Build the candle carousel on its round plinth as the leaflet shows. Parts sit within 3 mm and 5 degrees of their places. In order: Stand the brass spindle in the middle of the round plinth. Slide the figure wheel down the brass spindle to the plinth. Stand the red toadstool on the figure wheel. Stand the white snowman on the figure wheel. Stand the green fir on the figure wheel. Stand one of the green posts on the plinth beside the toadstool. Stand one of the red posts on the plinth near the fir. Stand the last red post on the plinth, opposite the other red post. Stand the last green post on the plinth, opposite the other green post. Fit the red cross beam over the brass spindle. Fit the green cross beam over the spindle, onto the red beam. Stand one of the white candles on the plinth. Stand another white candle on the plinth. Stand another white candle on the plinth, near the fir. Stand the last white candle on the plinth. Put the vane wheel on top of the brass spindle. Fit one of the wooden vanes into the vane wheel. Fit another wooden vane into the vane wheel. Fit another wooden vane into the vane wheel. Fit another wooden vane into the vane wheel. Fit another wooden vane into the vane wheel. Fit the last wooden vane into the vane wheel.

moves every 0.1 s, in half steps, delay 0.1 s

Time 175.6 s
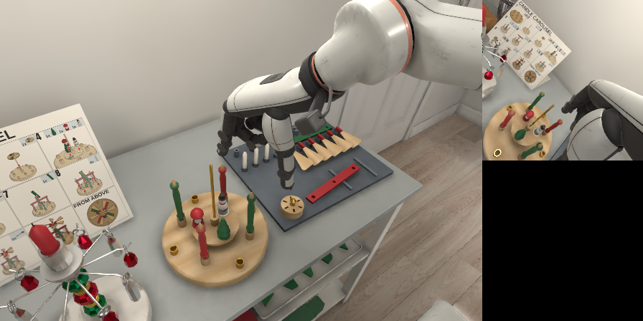C543 R506593350499600505420496560086t521492677i525638680m508562616r486557593l469555584e619534270

Rm501500493
Rt500505501i499498500
R503490503t500511501i500492502m500501497
R507480504499500502500t500512501i500489502
R520474514497502503500t500513500i500486501
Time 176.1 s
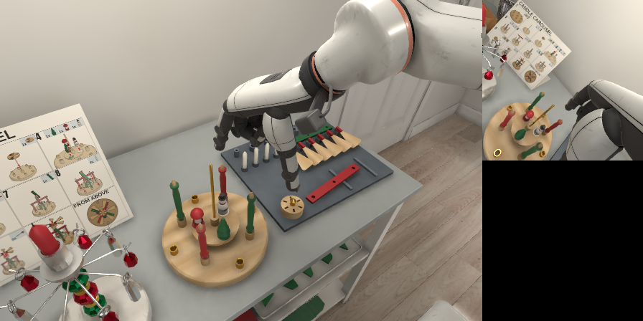C543 R506592350498600505420496560088t522493677i521643678m509562605r486557593l469555584e619534269

R532476524495504503500t500512500i500488500
R544486534491506505500t500512500i500490500
R552494541491506508500t500513500i500489500
R555502543491506508500t500512500i500488500
R555508543491506505500t500511500i500490500
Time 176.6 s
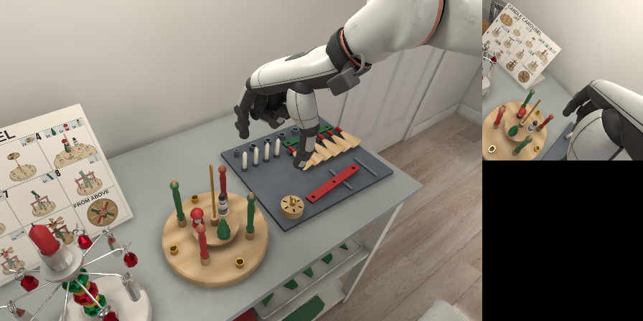C543 R516588358493600498423495563060t522512677i521623678m509562605r486557593l469555584e618535265

R557514545491506505500t500509495i500489494
R554516542492508506500t500509489i500488487
R554520542492508506500t500509485i501488481
R555524540491506505500t500504490i502489484
R553526539491506505500t501504490i502490491
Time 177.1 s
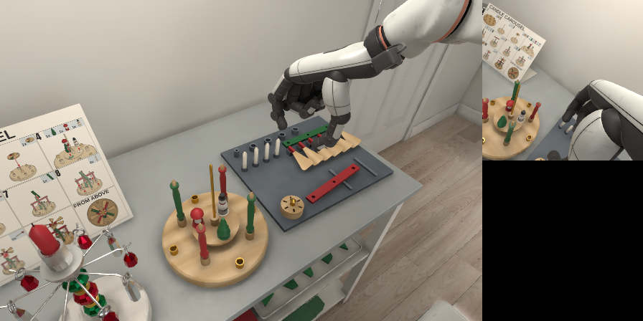C543 R531592369486598490427496568033t522528664i522603662m509562605r486557593l469555584e612534264

R552526541492506506500t502508492i502490497
R550530539492506506500t502513494i501494500
R549532538492506506500t501510497i500496500
R549534535492506506500t501506499i500498500
R549536535493506505500t499492502i500498499
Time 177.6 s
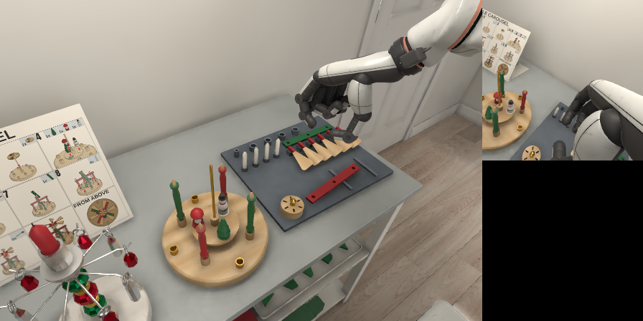C543 R544600380478596483431497572015t524540655i524592657m509562605r486557593l469555584e606533270

R546538536493506505500t500499499i501493498m500500498r500501498l501501498
R544540534493506505500t500501499i500499500m500500501r500500501l501500500
R544542531495504506500t501506498i500498500m499500500r499500500
R544546531495504506500t501504500i500503501m500500502r500500501
R540546530495506506500i500502500l500500501
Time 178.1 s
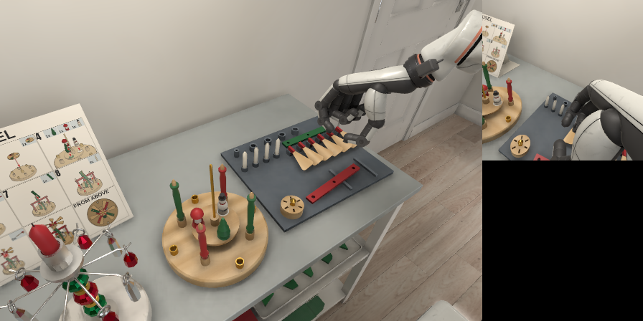C543 R557611389471593478435498576013t524541654i525589656m509562605r486557593l470555584e604532282

R538548529493506505500
R536552525495504503500
R532554524496504505500
R529558521496504505500
R527560520497504503500
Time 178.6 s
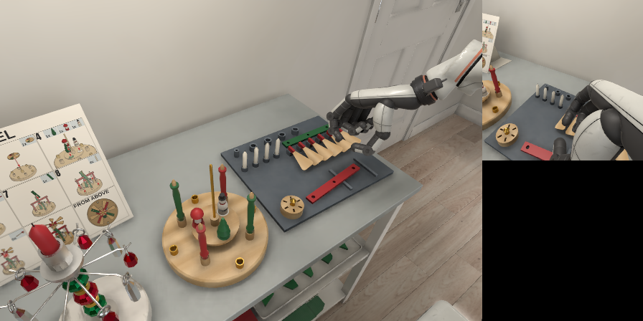C543 R565624396465590474438499578013t525542655i525591656m509562606r486557593l470555585e605533293

R523560516497504503500
R519562511
R514560509499502502500
R507552504
R504542501
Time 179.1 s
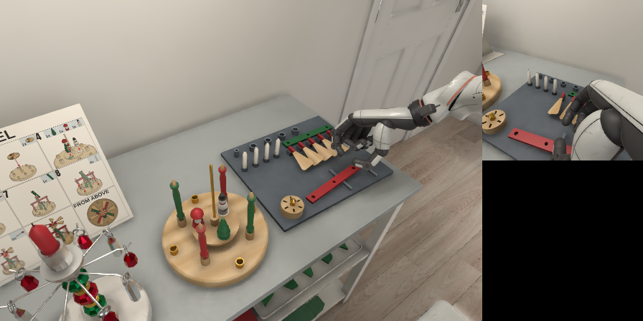C543 R571643400461588472440499580013t525542655i525591656m509562606r486557593l470555585e608536307

R503528500
R501514498
R500504500
hold
hold
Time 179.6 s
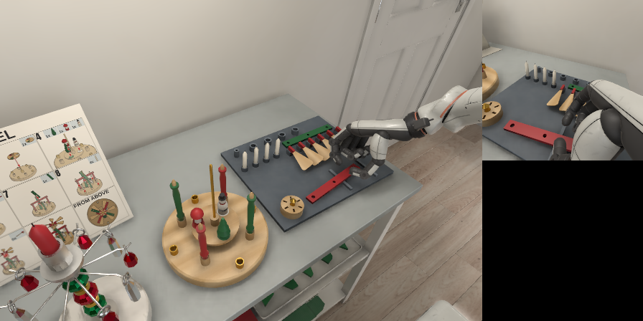C543 R571648401462588472440499580013t525542655i525591656m509562606r486557593l470555585e608537310

hold
hold
R500498497
hold
R500498497
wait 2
R498514499
R498530499
R500534500
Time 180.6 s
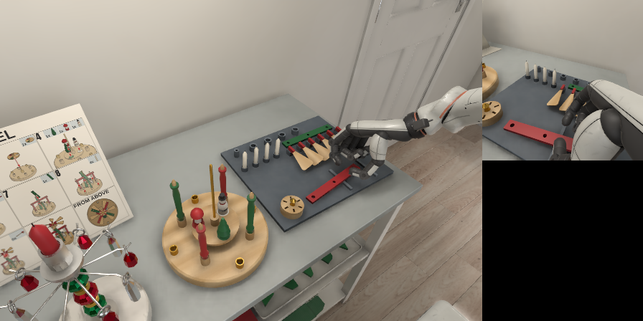C543 R571650400462588472440499580013t525542655i525591656m509562606r486557593l470555585e608538311

R501526498
R501514498
hold
hold
hold
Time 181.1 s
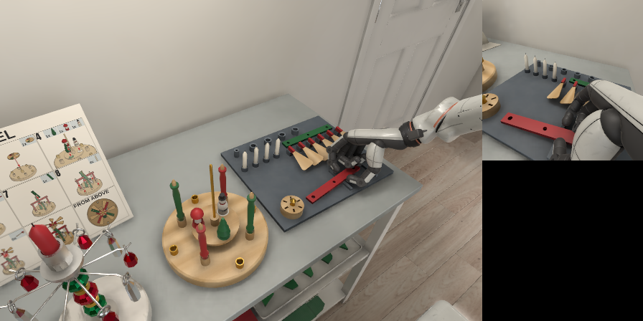C543 R571655401462588472440499580013t525542655i525591656m509562606r486557593l470555585e609539313

Rt500505500i500495500
hold
hold
Rt500502500i501495500
Rt500502500
Rt500498500i500499500
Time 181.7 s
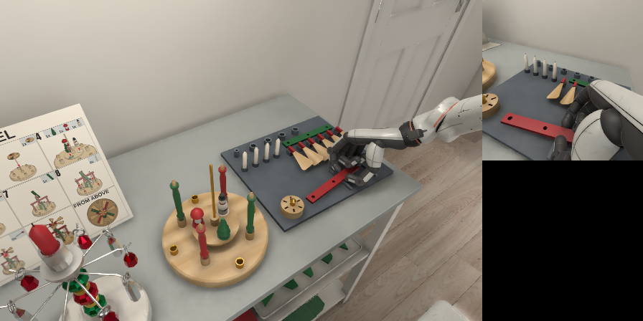C543 R571655400462588472440499580006t525547655i525587657m509562606r486557593l470555585e609539313

Rt500501498i500498498m500500498r500500499l500500499
Rt500504497i500495497m500499495r500500496l501500496
Ri501495497l501501496
Rt500507497i501493497m500500495r500500496l501501496
Rm500500495r500500496l501501496
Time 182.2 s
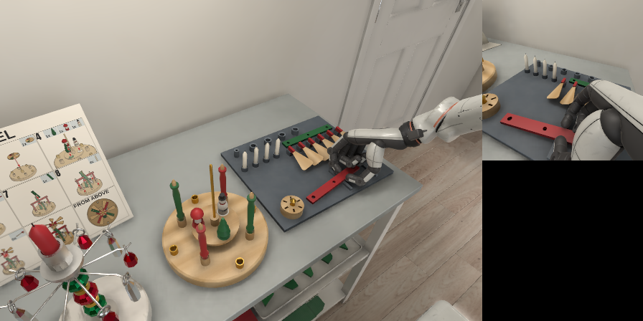C543 R571655400462588472440499580006t524546654i525585656m509561601r486557590l470556581e609539313

Rt501508497r500500496
Rm500500496r499501496l501501497
Rm500500496r499501496l500501497
hold
R501494498496500507500m500500496r500501496l500501497
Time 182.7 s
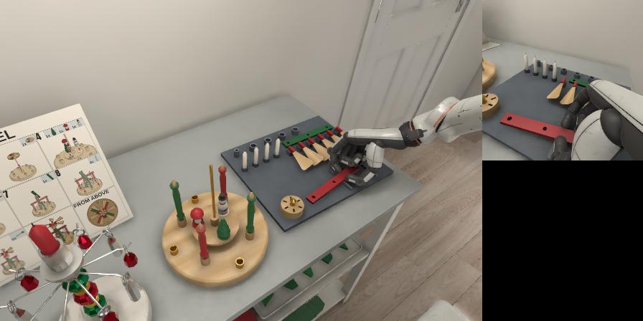C543 R571655400462588472440499580006t525546654i525585656m509561594r486558584l470557576e609539313

R503484500487500518500
R503472503486500520500m500501497l500501498
R502460501490500512500m500502498r499502498l500501498
R495442496495498506500
R487418494499496502500
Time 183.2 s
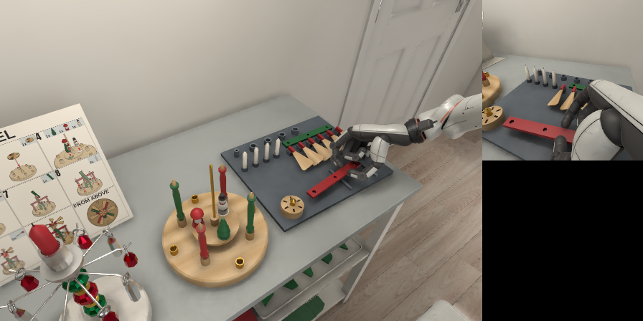C543 R571649400452581466440499580006t525546655i525585656m509562590r486559581l469559573e611540316

R475408490500494500500
R463406485499492502500
R451408480497488500500
R440414479497484500500m500501499r500502499
R431422474499482502500
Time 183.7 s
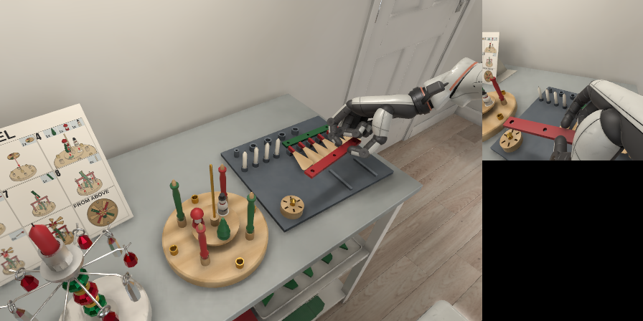C543 R562623397455580461434499575007t525546655i525585656m509563590r485560580l469559572e606535304

R426430473497482503500
R421434470497482503500
R418442471497482503500
R415448468497480503500
R413454467497480503500
